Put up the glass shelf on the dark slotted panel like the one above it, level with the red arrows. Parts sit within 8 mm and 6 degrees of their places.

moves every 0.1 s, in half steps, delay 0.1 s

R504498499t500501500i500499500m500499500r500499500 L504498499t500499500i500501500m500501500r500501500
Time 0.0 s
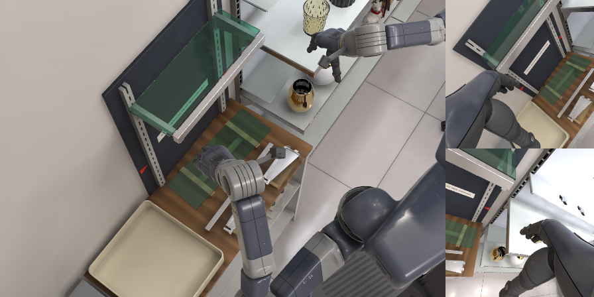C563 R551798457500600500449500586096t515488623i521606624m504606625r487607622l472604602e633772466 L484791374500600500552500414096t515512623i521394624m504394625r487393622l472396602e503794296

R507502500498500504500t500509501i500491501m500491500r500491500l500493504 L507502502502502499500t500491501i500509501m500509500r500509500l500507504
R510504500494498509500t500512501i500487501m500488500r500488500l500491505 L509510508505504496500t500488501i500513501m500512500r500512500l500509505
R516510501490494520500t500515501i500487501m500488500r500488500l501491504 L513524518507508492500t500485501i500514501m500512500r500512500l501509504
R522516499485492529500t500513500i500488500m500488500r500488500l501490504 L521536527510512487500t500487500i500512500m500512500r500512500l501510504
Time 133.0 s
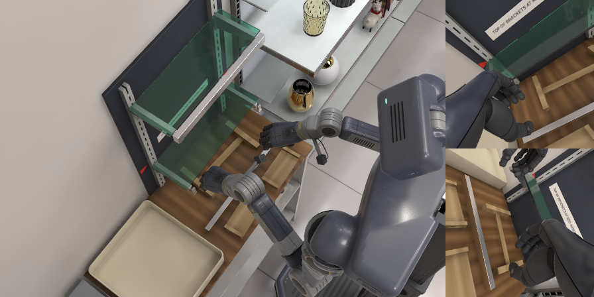C563 R520895443481596523402482494033t515524624i521573625m504572625r487573622l473576609e627870418 L478888404500600508581505442035t516480624i521431625m504428625r488427622l472424609e543873330

R482568509478546491500 L514566459496502501500t499500500i500496500m500498500
R480566510478546491500 L506568468494500499500m500499500
R478558514481546492500 L494570482494500499500
R475548517482544493500 L481572494494500499500
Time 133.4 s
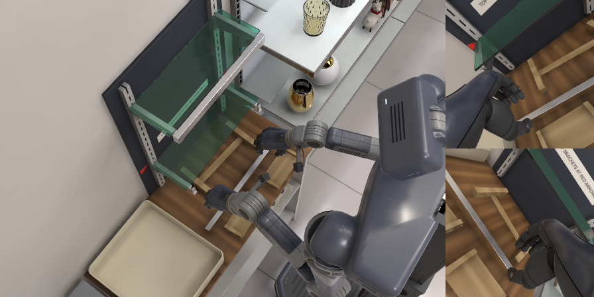C563 R516910446495599511405491531038t515520624i521573626m504573625r487574622l473576609e619872416 L479903398500600504581503441038t515480624i521427625m504427625r488427622l472424609e552872324

R475540517484542495500 L474568502493500500500
R478532517488538497500 L475560507
R484522512492528499500 L482544506498500501500
R492514506494518499500 L490526503498500501500
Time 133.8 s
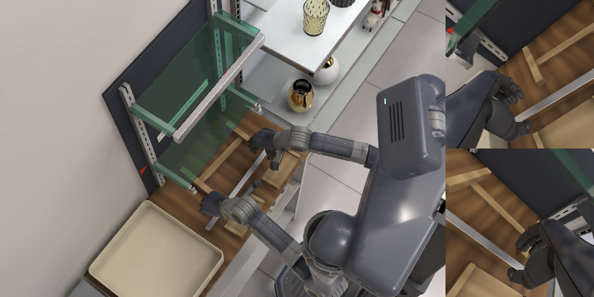C563 R511917449500600502417499556038t515520624i521573626m504573625r487574622l473576609e609873415 L474917399500600501580500441038t515480624i521427625m504427625r488427622l472424609e549873327

R500506503497508500500 L497510500
hold
R502498499
R502498499500500500500
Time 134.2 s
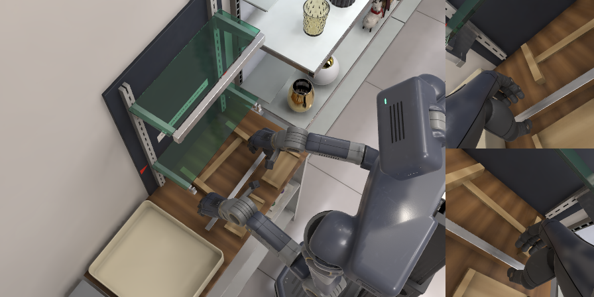C563 R510918449500600500420500560038t515520624i521573626m504573625r487574622l473576609e608873415 L473918399500600500580500441038t515480624i521427625m504427625r488427622l472424609e548873327

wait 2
R502504499t500505500i500494500m500495500r500495500l500495500 L500504500t500496500i500504500m500504500r500505500l500505500
R502512499 L500512500
R502520499t500505500i500494500m500495500r500495500l500496500 L502518499i500504500m500504500r500505500l500505500
R502524499t500504500i500494500m500495500r500495500l500495500 L502524499t500497500i500504500m500504500r500505500l500505500
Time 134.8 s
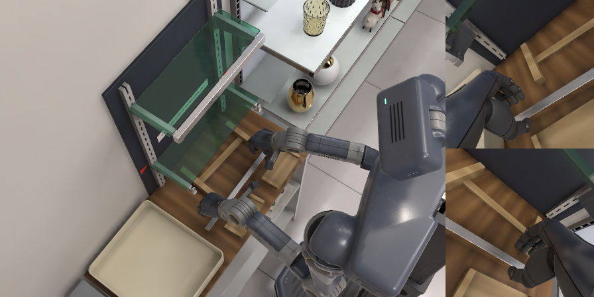C563 R510920449500600500420500559029t515524624i521568626m504569625r487569622l472572609e608873415 L473920399500600500580500441031t515477624i521430625m504430625r488431622l472428609e548873327

R502524499t500504500i500494500m500495500r500495500l500495500 L502524499i500504500m500504500r500505500l500505500
R502522499t500504500i500494500m500494500r500495500l500495500 L502522499t500497500i500504500m500504500r500505500l500505500
R500516500t500504500i500494500m500494500r500495500l500495500 L502516499t500497500i500504500m500504500r500505500l500505500
R501510502t500504500m500494500r500495500l500495500 L503512500t500497500i500504500m500504500r500505500l500506500
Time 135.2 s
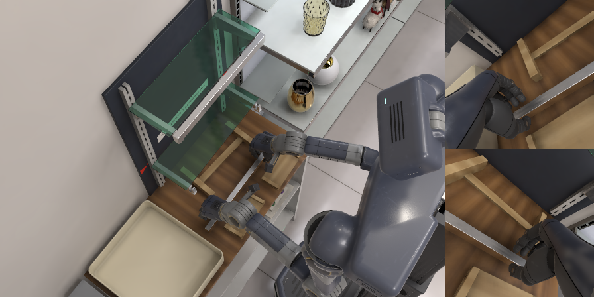C563 R510925449500600500420500559018t515529624i521561626m504562626r487563622l472566609e608873415 L473925399500600500580500441024t515474624i521435625m504435625r488437622l472435609e549873327

R503506500t500504500i500500499m500494500r500495500l500494500 L503506500t500497500i500504500m500504500r500505500l501506500
Rt500501499i500497499m500499499r500493500l500492500 L502502499t500497500i500504500m500504500r500501500l501506500
R502504499t501512496i500492497m500497498r500494500l500493500 L502502499t500496500i500505500m500504500r500499500l500506500
R502502499t503524492i499486496m500495497r501497499 Lt500501500i500505500m500505500l500505500
